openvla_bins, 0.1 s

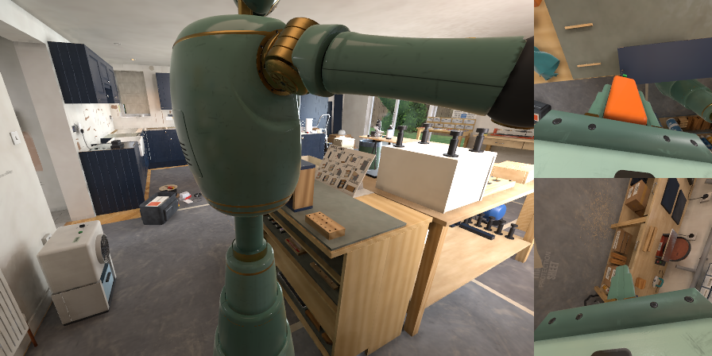R 655 -8 325, 54 84 -3, 70 -46 -55, 0. L 54 -310 1377, 3 94 34, 10 33 -94, 42. Base. Camera 1431, -1 -95 -32

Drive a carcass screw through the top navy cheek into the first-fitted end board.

128 128 128 128 128 128 0 128 128 128 128 128 128 74 128 128 128
